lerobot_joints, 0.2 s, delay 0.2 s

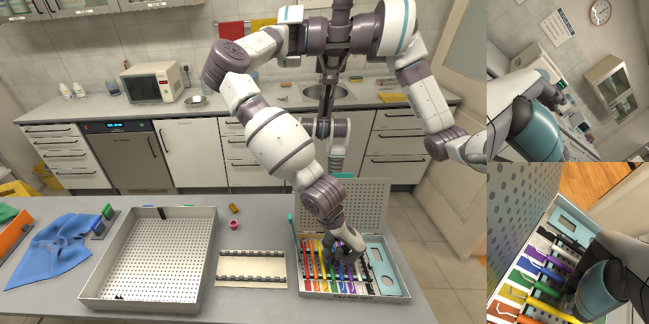R joints 102 19 -127 79 -67 34 133, 726 -5 39, 16 -25 -95, 0 97 -26, 0, tips 21 46 154, 26 62 154, 9 54 85. L joints 33 28 0 101 86 -43 43, 759 230 410, 23 -97 1, -97 -23 -12, 119, tips 21 14 152, 30 -130 154, 6 -130 154. Torso joints 562. Base. Camera 1140 -125 703, -77 -22 -60, -22 97 -8
{"right_j1.pos": 102.3, "right_j2.pos": 19.4, "right_j3.pos": -126.9, "right_j4.pos": 79.2, "right_j5.pos": -66.6, "right_j6.pos": 33.7, "right_j7.pos": 132.7, "right_grip.pos": 0, "right_thumb_x.pos": 21.0, "right_thumb_y.pos": 46.5, "right_thumb_z.pos": 153.6, "right_index_x.pos": 25.8, "right_index_y.pos": 61.7, "right_index_z.pos": 154.3, "right_middle_x.pos": 8.7, "right_middle_y.pos": 54.1, "right_middle_z.pos": 85.3, "left_j1.pos": 33.3, "left_j2.pos": 28.4, "left_j3.pos": 0.3, "left_j4.pos": 101.0, "left_j5.pos": 85.5, "left_j6.pos": -43.5, "left_j7.pos": 42.9, "left_grip.pos": 100, "left_thumb_x.pos": 21.4, "left_thumb_y.pos": 13.5, "left_thumb_z.pos": 151.9, "left_index_x.pos": 29.9, "left_index_y.pos": -129.6, "left_index_z.pos": 153.6, "left_middle_x.pos": 5.8, "left_middle_y.pos": -130.1, "left_middle_z.pos": 154.5, "t1.pos": 561.6, "forward.pos": 0.0, "left.pos": 0.0, "turn_left.pos": 0.0}

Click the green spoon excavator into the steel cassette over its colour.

{"right_j1.pos": 102.1, "right_j2.pos": 19.3, "right_j3.pos": -127.1, "right_j4.pos": 79.0, "right_j5.pos": -66.8, "right_j6.pos": 33.6, "right_j7.pos": 132.6, "right_grip.pos": 0, "right_thumb_x.pos": 20.8, "right_thumb_y.pos": 49.5, "right_thumb_z.pos": 151.4, "right_index_x.pos": 25.8, "right_index_y.pos": 61.9, "right_index_z.pos": 153.4, "right_middle_x.pos": 8.7, "right_middle_y.pos": 54.1, "right_middle_z.pos": 85.4, "left_j1.pos": 33.7, "left_j2.pos": 28.5, "left_j3.pos": 0.3, "left_j4.pos": 101.0, "left_j5.pos": 85.4, "left_j6.pos": -43.5, "left_j7.pos": 43.1, "left_grip.pos": 100, "left_thumb_x.pos": 21.4, "left_thumb_y.pos": 13.5, "left_thumb_z.pos": 151.9, "left_index_x.pos": 29.9, "left_index_y.pos": -129.6, "left_index_z.pos": 153.6, "left_middle_x.pos": 5.8, "left_middle_y.pos": -130.1, "left_middle_z.pos": 154.5, "t1.pos": 560.4, "forward.pos": 0.1, "left.pos": 0.0, "turn_left.pos": 0.0}
